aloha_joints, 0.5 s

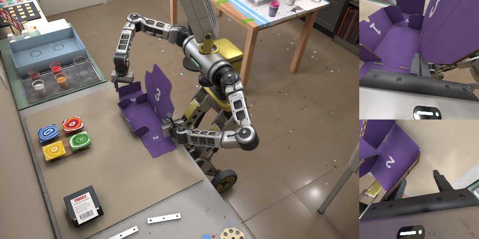R joints 102 50 -108 107 -86 80 1, 434 -216 49, 2 -2 -100, 82 -58 3, 70. L joints 72 71 -97 120 -32 36 -91, 344 105 56, 1 -92 -39, -100 1 -3, 3. Torso joints 315. Base. Camera 783 1088 1196, -33 -61 -72, -88 47 0
[1.251, 1.243, -1.688, 2.086, -0.563, 0.629, -1.590, 0.02, 1.784, 0.864, -1.880, 1.866, -1.506, 1.395, 0.021, 0.64, 0.315, 0.000, 0.000, 0.000]

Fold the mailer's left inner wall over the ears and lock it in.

[1.247, 1.239, -1.687, 2.084, -0.559, 0.628, -1.594, 0.00, 1.766, 0.662, -1.780, 1.502, -1.257, 1.582, -0.507, 1.00, 0.315, 0.000, 0.000, 0.000]
